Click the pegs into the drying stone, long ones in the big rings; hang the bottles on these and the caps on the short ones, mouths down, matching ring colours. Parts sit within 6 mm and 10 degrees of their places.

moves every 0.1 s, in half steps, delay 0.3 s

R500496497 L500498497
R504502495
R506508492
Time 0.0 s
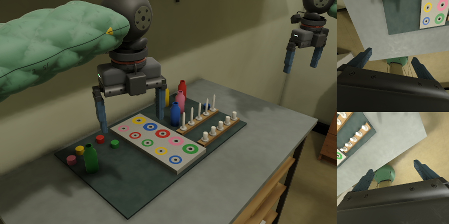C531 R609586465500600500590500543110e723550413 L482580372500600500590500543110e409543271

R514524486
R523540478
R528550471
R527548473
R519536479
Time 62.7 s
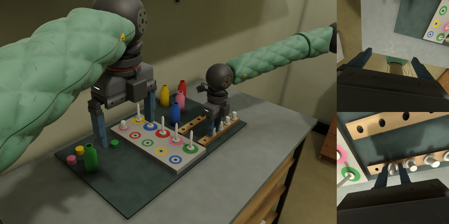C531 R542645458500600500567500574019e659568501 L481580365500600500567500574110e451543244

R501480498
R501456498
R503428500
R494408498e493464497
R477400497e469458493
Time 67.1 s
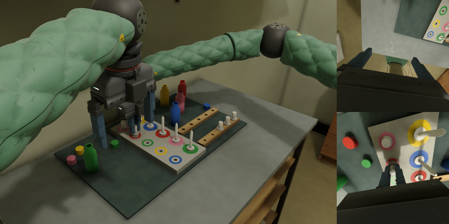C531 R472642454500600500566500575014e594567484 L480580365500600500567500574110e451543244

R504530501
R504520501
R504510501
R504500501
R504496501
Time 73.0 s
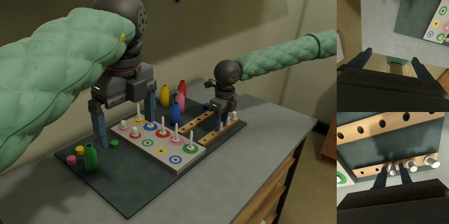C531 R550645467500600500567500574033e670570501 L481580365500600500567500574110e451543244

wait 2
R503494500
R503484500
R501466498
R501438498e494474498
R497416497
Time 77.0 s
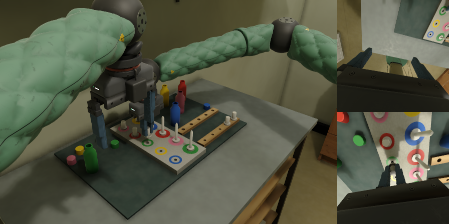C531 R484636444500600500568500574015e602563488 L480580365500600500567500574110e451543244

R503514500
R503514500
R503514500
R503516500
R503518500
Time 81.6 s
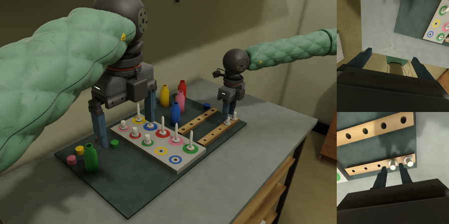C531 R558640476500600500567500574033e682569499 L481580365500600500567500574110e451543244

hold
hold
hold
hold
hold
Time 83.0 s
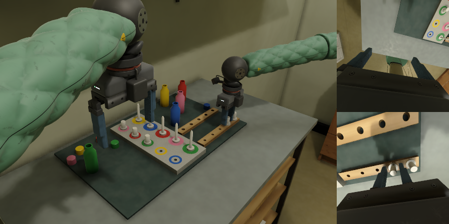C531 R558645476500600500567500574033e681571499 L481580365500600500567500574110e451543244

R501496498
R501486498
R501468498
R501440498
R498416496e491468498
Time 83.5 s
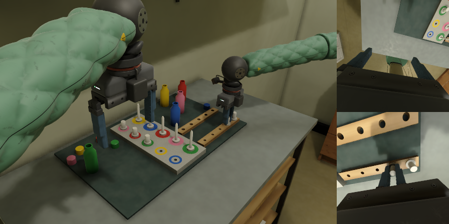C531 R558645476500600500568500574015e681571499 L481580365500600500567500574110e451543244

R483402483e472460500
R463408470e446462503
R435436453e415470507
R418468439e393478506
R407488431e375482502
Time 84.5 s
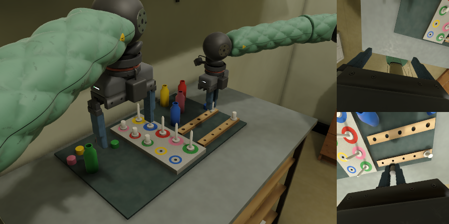C531 R536622461501600500568500574014e656558500 L480580365500600500567500574110e451543244

R409498432e379498472
R410498433e386502470
R414512438e388510467
R424528444
R450550463
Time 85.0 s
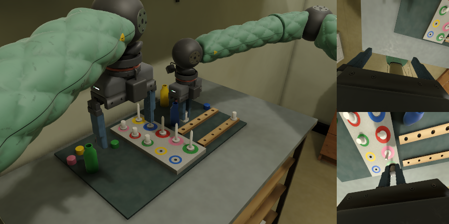C531 R512622444501600500568500574014e627555495 L480580365500600500567500574110e451543244

R477560481
R495552496
R503536500
R503516500
R503508500
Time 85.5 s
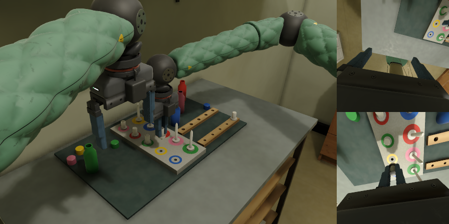C531 R495631433500600500568500574014e608559490 L480580365500600500567500574110e451543244

hold
hold
hold
hold
hold
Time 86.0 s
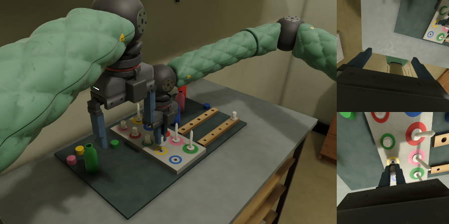C531 R495636432500600500567500574014e607562490 L480580365500600500567500574110e451543244

hold
R506498499
hold
hold
hold
R502504501
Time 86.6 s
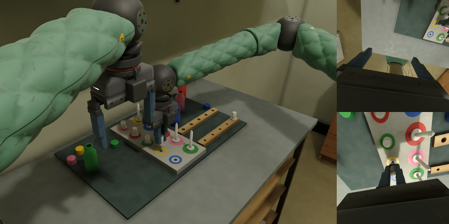C531 R495637433500600500567500574014e607562490 L480580365500600500567500574110e451543244

R502512501
R503518500
R501516498
R501514498
R503514500e488508496
R503516500e490510497
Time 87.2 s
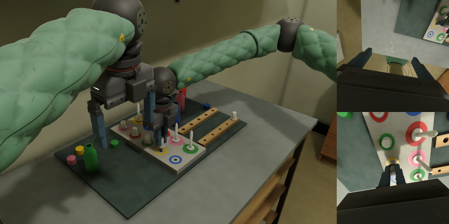C531 R495639433500600500568500574014e607564490 L480580365500600500567500574110e451543244

R504518501
R504526501
R504530501
R504530501
R504520501
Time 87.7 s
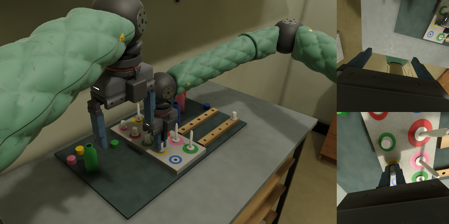C531 R495643432500600500567500574014e606565490 L480580365500600500567500574110e451543244

R504510501
R504498501
R504496501
hold
hold
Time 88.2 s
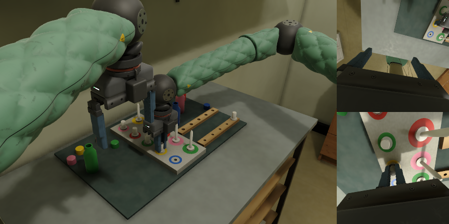C531 R495644432499600500567501574014e606566490 L480580365500600500567500574110e451543244

hold
R504496501500500500519
hold
hold
hold
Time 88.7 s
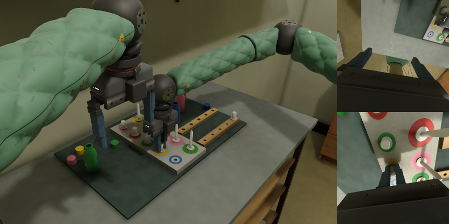C531 R495644432500600500567500574014e606566490 L480580365500600500567500574110e451543244

R503494500
R503484500
R503466500
R503438500
R504412501
R520398513e518452499
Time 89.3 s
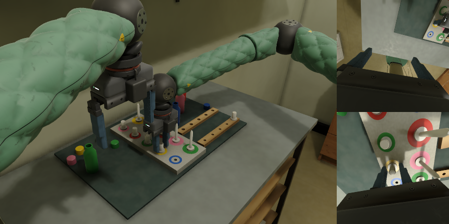C531 R495643433500600500567500574033e606565490 L480580365500600500567500574110e451543244

R540404527e538458507
R567432548e566478520
R585466563500502500500e587498529
R598490573e599510530
R596494572e600512526
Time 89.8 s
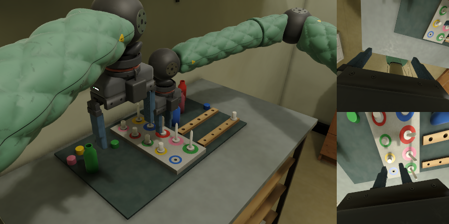C531 R499623435500600500567500574033e612555491 L480580365500600500567500574110e451543244

R596498569e602516523
R594498568e599518518
R596498569e600518513
R596498569e605518510
R598498573e606520505
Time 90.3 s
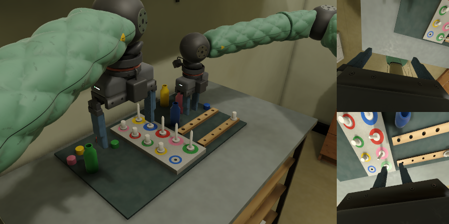C531 R522619452499600500568500573033e640555498 L481580365500600500567500574110e451543244

R596498569e600522500
R596498572e601522496
R594502568e594520491
R586520562
R570542551
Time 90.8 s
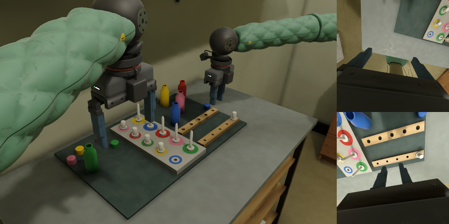C531 R546619470499600500568501573033e670559499 L481580365500600500567500574110e451543244

R547564535
R523572516
R507578503
R501572498e488520506
R501558496
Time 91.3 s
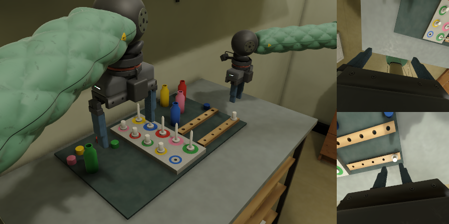C531 R566627484499600500568501573033e692566497 L481580365500600500567500574110e451543244

R501538496
R500520497
R500506497
hold
R501498498
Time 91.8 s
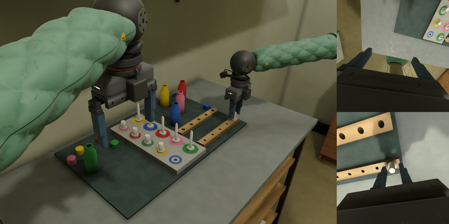C531 R567644485500600500568500573033e692571497 L481580365500600500567500574110e451543244

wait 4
R498496496
hold
R498496496
hold
hold
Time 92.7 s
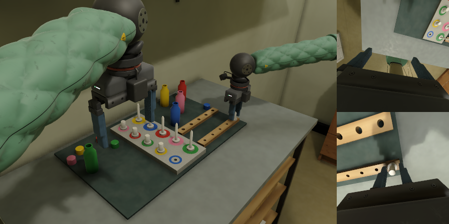C531 R566645485500600500568500573033e691572497 L481580365500600500567500574110e451543244

hold
R501496498500500500467
hold
hold
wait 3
R500490497
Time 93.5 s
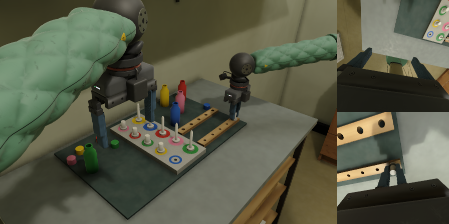C531 R566645485500600500568500573016e691572497 L481580365500600500567500574110e451543244

R500480497
R501456498
R503428497
R499406494e493470499
R493392489e484462500
R477402474e463462504
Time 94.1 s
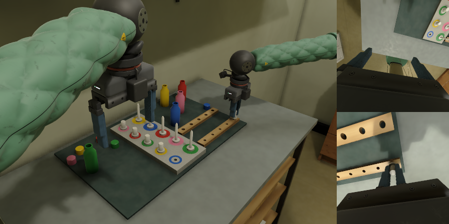C531 R566641485500600500568500573014e691571497 L481580365500600500567500574110e451543244

R456422449e434466509
R438454430e413470512
R427478418e398476513
R425494414e394482510
R423498410e387484507
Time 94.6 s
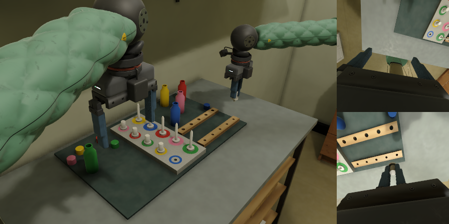C531 R562618480500600500568500573014e687562497 L481580365500600500567500574110e451543244

R425498414e386484501
R427496416e384488497
R428498417e384488492
R425498414e383488489
R425498417e383492483
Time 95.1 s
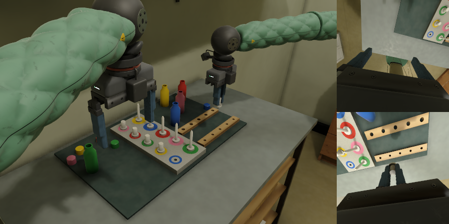C531 R542616459500600500568500573014e662556499 L481580365500600500567500574110e451543244

R425498414e379496478
R428502417e385498474
R428506417e386498470
R438522430
R454546445
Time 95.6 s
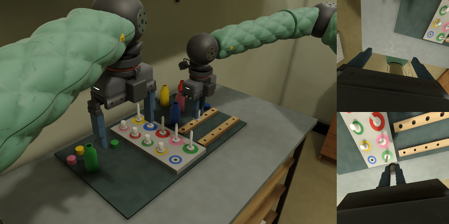C531 R522616438500600500568500573014e634552496 L480580365500600500567500574110e451543244

R472566468
R490574487
R500562497
R503542500e484526497
R503522497
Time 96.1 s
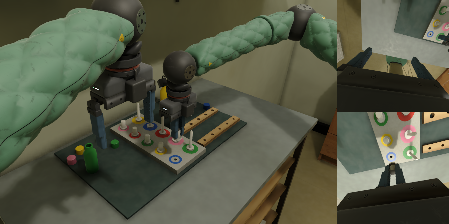C531 R508625422500600500568500573014e613555491 L480580365500600500567500574110e451543244

R504510498
R503504500
hold
hold
hold
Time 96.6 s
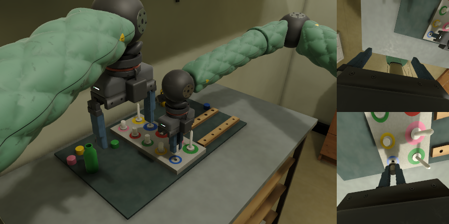C531 R507636421500600500568500573014e611560491 L480580365500600500567500574110e451543244

hold
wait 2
R504496501
hold
R504498501
hold
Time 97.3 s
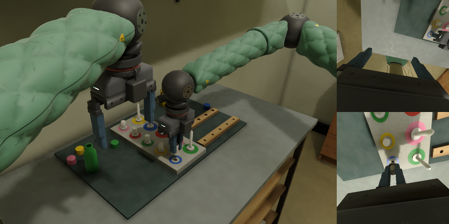C531 R507636421500600500568500573014e611560491 L480580365500600500567500574110e451543244

hold
R503504500
R501512498
R501518498
R502516501
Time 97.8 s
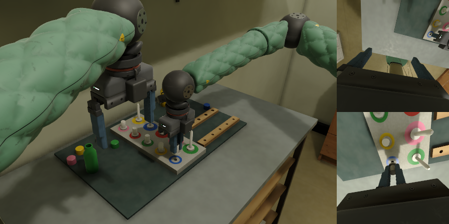C531 R507636422500600500568500573014e611560491 L480580365500600500567500574110e451543244

R502516501
R503516500
R503516500
R503518500
R504526501
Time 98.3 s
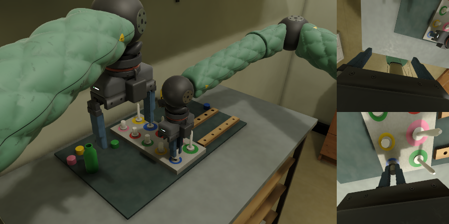C531 R507641422500600500568500573014e610563491 L480580365500600500567500574110e451543244

R504530501
R504530501
hold
R504510501
R504500501
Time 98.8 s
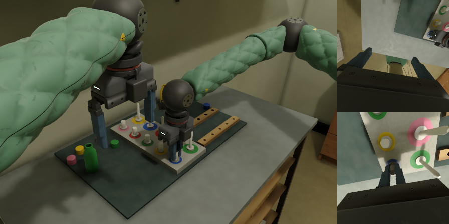C531 R507644421499600500568500573014e610565492 L481580365500600500567500574110e451543244

R504496501e491500495
Re491496495
hold
hold
R504496501501502498519
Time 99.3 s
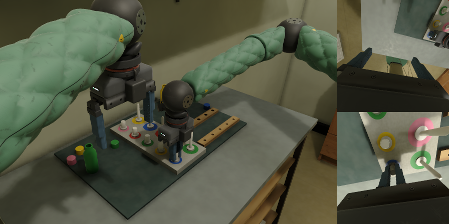C531 R507644421500600500568500573014e610564491 L480580365500600500567500574110e451543244

hold
hold
R503498500500500500500
R503496500
R503484500
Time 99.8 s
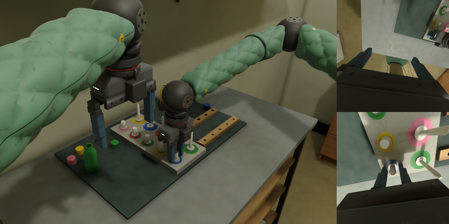C531 R507644422500600500569500573033e610563491 L480580365500600500567500574110e451543244

R502466501
R500438500
R494414498500502500525
R469402493500510500500
R442412492500522500500e451462471
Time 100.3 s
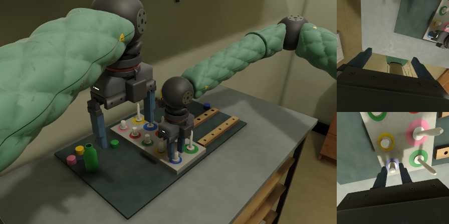C531 R507640422500600500569500573033e610562491 L480580365500600500567500574110e451543244

R415444488500530500500e424476460
R396472486500536500500e409490453
R387490484500540500500e402502447
R388496487500542503500e403504442
R388498487500542503500e407510441
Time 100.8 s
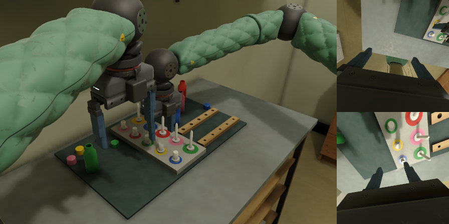C531 R493621420501600500579499561058e603552486 L480580365500600500567500574110e451543244

R386496486500542503500
R387498484502540501500
R389498485502540501500
R405500488502534501500
R425500491500528503500
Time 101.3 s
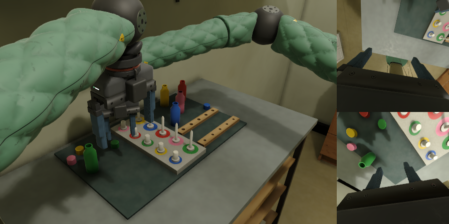C531 R464620417501600500596499528058e580551472 L480580365500600500567500574110e451543244

R455502495500518503500
R477506500500510503500
R494506501
R500504500
hold
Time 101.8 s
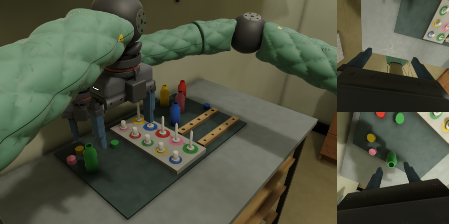C531 R444621414501600500600499504058e563554458 L480580365500600500567500574110e451543244

hold
hold
hold
hold
hold
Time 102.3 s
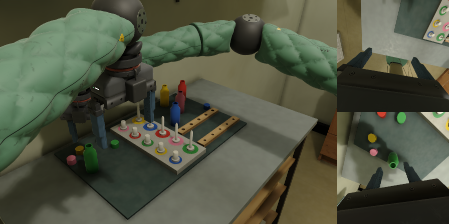C531 R443622414500600500600500504058e562555458 L480580365500600500567500574110e451543244

R504496501
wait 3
R503506500
R503516500
R506534499
R506546499
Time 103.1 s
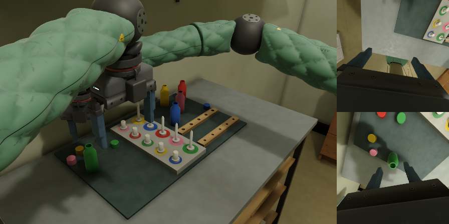C531 R443622414500600500600500504058e562555458 L480580365500600500567500574110e451543244

R504552498
R503548500
R503532500
R503518500
R504506498
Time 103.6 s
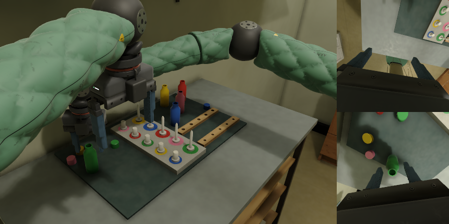C531 R443633414500600500600500504058e562560458 L480580365500600500567500574110e451543244

R503502500
hold
R503498500500500500475
hold
hold
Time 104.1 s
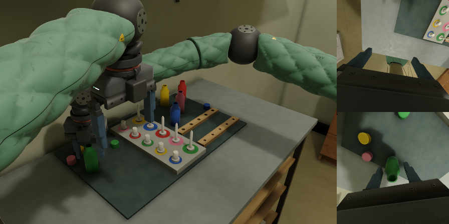C531 R443637414500600500600500504058e561563458 L480580365500600500567500574110e451543244

hold
R504494501 L504496501500500500460
R504482501 L506498505502498494460
R504466501 L510498510507496488460
R514446498492504504500e509488508 L515500517512492479460
